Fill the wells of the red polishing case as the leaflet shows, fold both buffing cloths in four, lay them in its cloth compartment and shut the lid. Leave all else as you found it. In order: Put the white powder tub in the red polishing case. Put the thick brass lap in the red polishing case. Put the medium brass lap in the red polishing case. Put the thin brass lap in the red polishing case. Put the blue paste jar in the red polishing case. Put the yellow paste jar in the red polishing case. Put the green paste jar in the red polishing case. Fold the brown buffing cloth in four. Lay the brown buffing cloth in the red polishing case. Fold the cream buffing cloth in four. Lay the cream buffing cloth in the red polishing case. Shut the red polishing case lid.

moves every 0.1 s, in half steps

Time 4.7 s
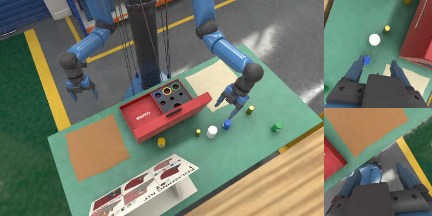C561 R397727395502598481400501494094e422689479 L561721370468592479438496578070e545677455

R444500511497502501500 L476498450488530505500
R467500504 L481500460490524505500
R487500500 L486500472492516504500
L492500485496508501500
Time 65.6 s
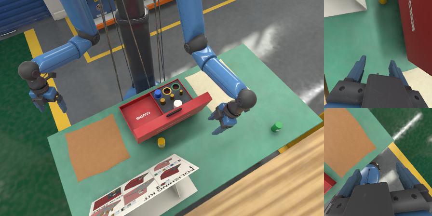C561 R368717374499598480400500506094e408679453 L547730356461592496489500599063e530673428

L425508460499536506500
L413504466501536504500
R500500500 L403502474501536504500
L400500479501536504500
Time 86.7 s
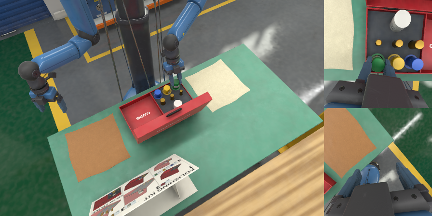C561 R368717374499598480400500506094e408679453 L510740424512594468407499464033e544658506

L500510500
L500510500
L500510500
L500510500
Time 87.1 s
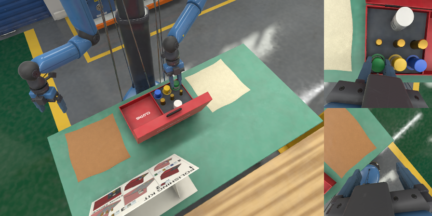C561 R368717374499598480400500506094e408679453 L510742424512594467407499464033e544659506

L500510500
hold
L500500500
hold
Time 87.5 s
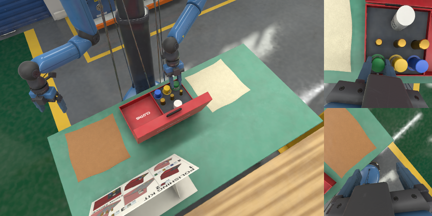C561 R368717374499598480400500506094e408679453 L510743424512594467407499464033e543659505

hold
hold
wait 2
R512502500500494500460 L500500502500500500510
R526504501502484502460 L500496502
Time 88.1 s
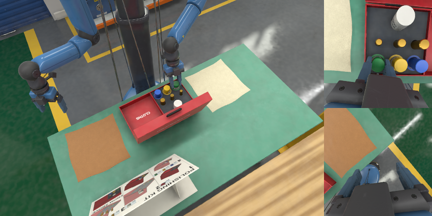C561 R369717374499598480400500504094e408679453 L510743424512594467407499464033e544659505

R540504502502476502460 L502480500
R551506502502470502500 L502464500500500500503
R556508503502466502460 L500448498
R561508502502464502470 L501444494502504498500
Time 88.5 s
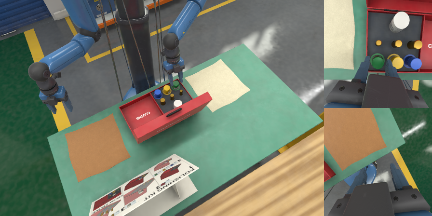C561 R380719375501598482402498482056e409679457 L510736424512594467407499464041e544657507

R561510502502464502500 L502464492505516497500
R559510502502464502500 L502486490507528497500
R559508502502462502500 L504498489509534498500
R560508504502462502500 L507500487509534498500
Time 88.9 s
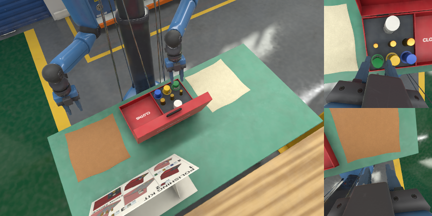C561 R393721375503599484411495455040e408678461 L511731422508595471402502481041e531658513

R560510504502464502500 L507500487509534496500
R561510502502464502500 L507502487509534496500
R561508500504464503500 L507502487509534498500
R561508502504464503500 L507502487509534498500
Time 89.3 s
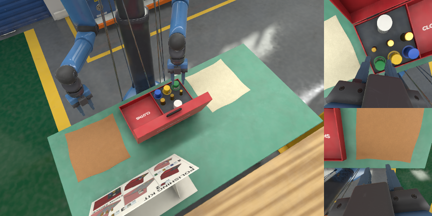C561 R407723376505599487427494432040e405678463 L513732419503597475400505507041e516661512

R561508502502464502500 L506502489511534496500
R559508502502464502500 L506502489511534496500
R559508502502464502500 L506502489509534496500
R560510504502464502500 L507502487509534498500
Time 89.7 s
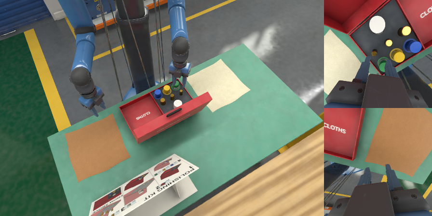C561 R420725376505599489449493414040e403678460 L514732416500598482406506534041e510665506

R560510504502464502500 L507500487509534498500
R559508502502464502500 L508500489509534496500
R559508502504464503500 L508502489509534496500
R558508504504464503500 L509502487509532498500
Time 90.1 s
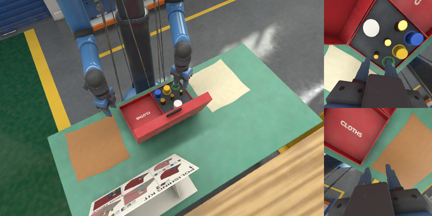C561 R433727377505600493475494403040e402679455 L516732414499599489418505558041e508669499

R559508502502464502500 L509502487511532498500
R559508502502464502500 L509500487511534496500
R561508502502464502500 L506500489509532496500
R560508504504464503500 L506500489507528497500
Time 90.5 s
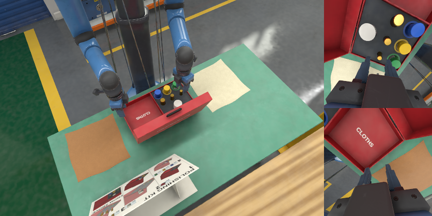C561 R447729378504600495503495400040e404679449 L517733411500600497436502576041e508672492

R558508504504464503500 L506500493504520499500
R559508502502464502500 L503500496504514499500
R559508502502464502500 L502500498
R558508504504464503500
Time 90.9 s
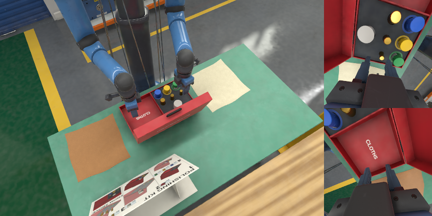C561 R460731378502600498531497405040e409679442 L518733410500600500445500583041e509673489

R555508503504466503500 L500500500
R551506502502468500500
R538504502502476500500
R524502501500484500500
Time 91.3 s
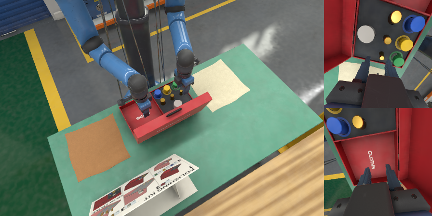C561 R471733379500600500552500415040e415678437 L518733410500600500445500583041e509673489

R512502500500492500500
hold
hold
hold
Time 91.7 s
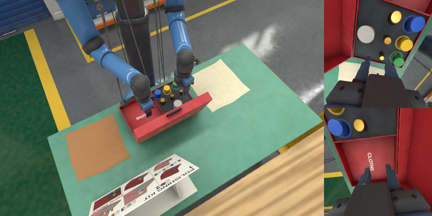C561 R472733379500600500555500416040e416678436 L518733410500600500445500583041e509673489

B501497499
B502490497
B505479495
B508467492
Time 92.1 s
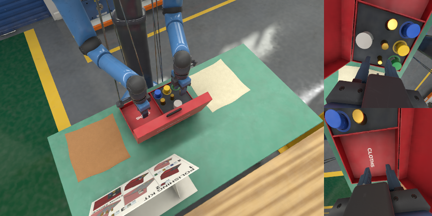C561 R466733377499600500554500416040e412678435 L513733408500600500446500584041e504673487

B510457489
B511449486
B512443485
B513440484
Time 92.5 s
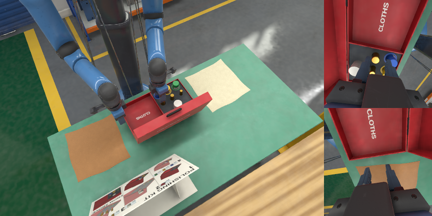C561 R438733369500600500550500414040e389678430 L485733398500600500449500586041e483673479

B514438484
B514439484
B513441485
B512446486
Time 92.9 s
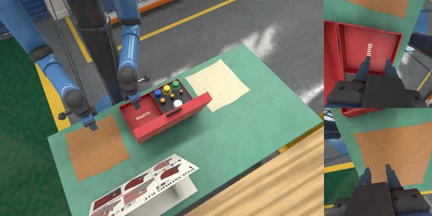C561 R407733362500600500546500411040e360678425 L455733388500600500453500589041e457673469

B511452487
B509461489
B506471492
B504482495
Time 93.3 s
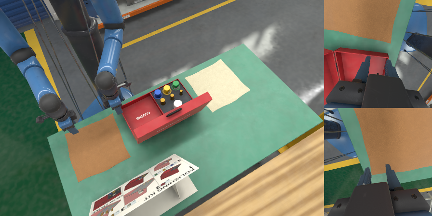C561 R387733359501600500543500410040e341678423 L437733383501600500456500590041e440673464

hold
hold
hold
hold
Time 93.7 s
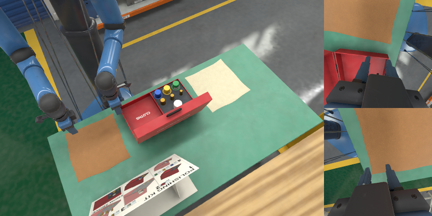C561 R388733359500600500543500410040e339678423 L437733383500600500456500590041e438673463

hold
hold
hold
hold
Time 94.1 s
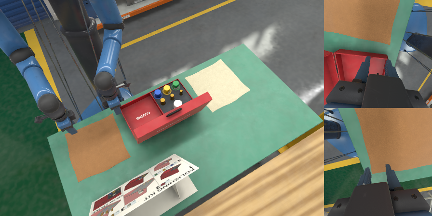C561 R387733359500600500543500410040e339678423 L436733383500600500456500590041e438673463

hold
hold
R499506484 L501506484
R498512464 L499512462
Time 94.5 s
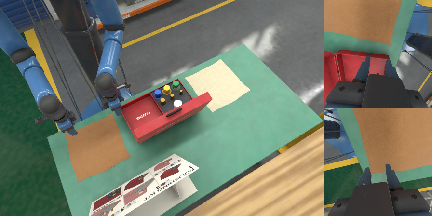C561 R387734356500600500543500410040e340678422 L437734381500600500456500590041e438674462

R498518442 L496518438500502500500
R497526424500502500500 L497526422
R498530414 L500532412
R500532414 L500534410500502500500
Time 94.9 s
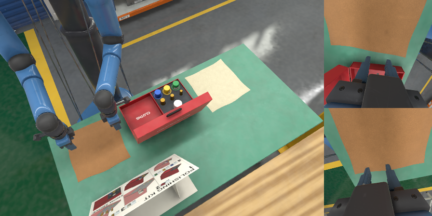C561 R387740339500600501542501409040e345674410 L437740363500600500457500590041e438678446

R499534428 L499534426
R498538446498502500500 L498536446
R498540472 L498540470
R499538492 L499540490
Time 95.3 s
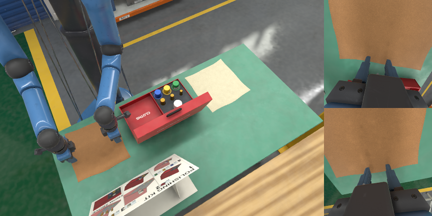C561 R386749329500600501542501409040e350669397 L436749353500600501458499591041e437679432

R500530500 L500530502
R502520500 L500520502
R500516502 L500516500
R500514500 L500514498
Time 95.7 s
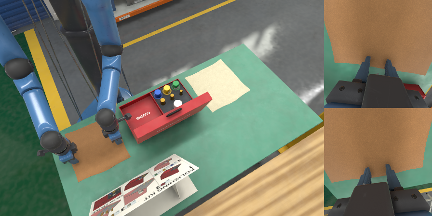C561 R386754329500600500542500409040e351667396 L436754353500600500458500591041e437679431

R500510500 L500508500
hold
hold
R500506500502500500490 L500506502500500502490
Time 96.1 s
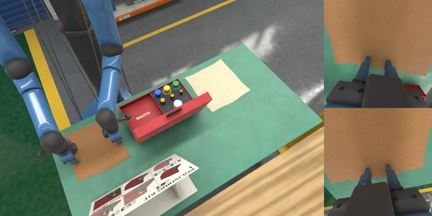C561 R387754329500600500542500409040e351667395 L436754353500600500458500591040e437679431

R500506500500500500490 L500506502500500502490
R500504502500500500490 L500506502500500500490
hold
R500506500500500500490 L502506500500500500490
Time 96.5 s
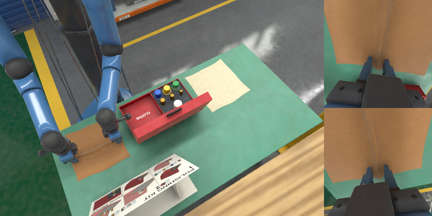C561 R387754329500600500542500409030e351667395 L436754353500600500458500591027e437679431

R500506500500500500490 L502506500500500500490
R500504500500500500490 L500506500500500500490
L500506500500500500490
R500506500502500498490 L500506500500500500492
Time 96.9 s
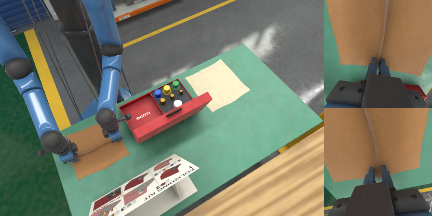C561 R387754329500600500542500409021e351667395 L436754353500600500458501591008e437679431

R498506500502500498490 L500506502500500500494
R498504500500500500490
R500506500500500500490 L502506500
hold
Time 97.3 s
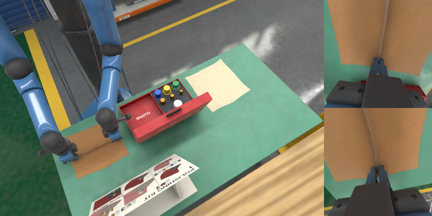C561 R387754329500600500542500409011e351667395 L436754353500600499458501591003e437679431

R500506502500500500494
R500506502500500500494
R500506500502500500495
hold
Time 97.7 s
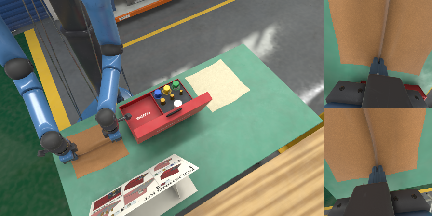C561 R387754329500600500542500409003e351667395 L436754353500600499458501591003e437679431

hold
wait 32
R500504500 L500504500
R500496500 L500496500
R500486500 L502486500
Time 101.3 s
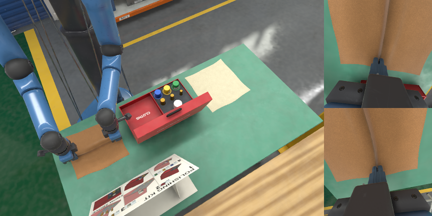C561 R387753329500600500542500409002e351667395 L436753353500600500458500591003e437679432

R500480500 L500482500
R498482502 L500482502
R498490504
L500496502
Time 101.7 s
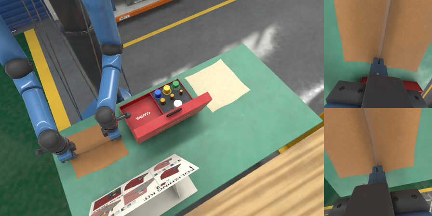C561 R386750330500600500542500409002e350668397 L436750353500600499458501591003e437679432

hold
hold
R507486490498494500500 L504486500500496500500
R515468483494488498500 L506468502498490498500
